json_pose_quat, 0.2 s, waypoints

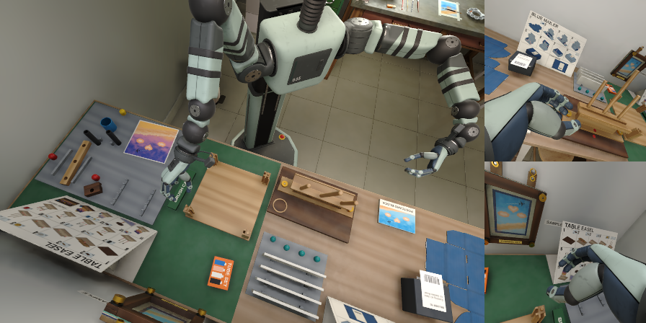R 391 -549 283, 46 -3 -89, 12 -99 9, 36, tips 13 15 104, 20 64 105, 5 64 105, -8 34 55. L 556 206 250, -39 -85 -36, -92 30 26, 20, tips 12 -23 105, 18 -55 105, 3 -55 105, -10 -56 102. Base. Camera 640 -471 962, -38 18 -91, 36 93 3
{"right": {"position": [0.391, -0.549, 0.283], "rotation": [0.031, 0.969, 0.068, 0.234], "gripper": 0.036, "thumb": [0.013, 0.015, 0.104], "index": [0.020, 0.064, 0.105], "middle": [0.005, 0.064, 0.105], "ring": [-0.008, 0.034, 0.055]}, "left": {"position": [0.556, 0.206, 0.250], "rotation": [0.513, 0.541, -0.623, 0.234], "gripper": 0.020, "thumb": [0.012, -0.023, 0.105], "index": [0.018, -0.055, 0.105], "middle": [0.003, -0.055, 0.105], "ring": [-0.010, -0.056, 0.102]}, "base": [0.000, 0.000, 0.000]}

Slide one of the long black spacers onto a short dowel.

{"right": {"position": [0.349, -0.581, 0.278], "rotation": [0.045, 0.965, 0.032, 0.256], "thumb": [0.013, 0.016, 0.105], "ring": [-0.008, 0.034, 0.056]}, "left": {"position": [0.555, 0.205, 0.250], "rotation": [0.513, 0.542, -0.624, 0.234], "gripper": 0.019, "index": [0.018, -0.056, 0.105]}}
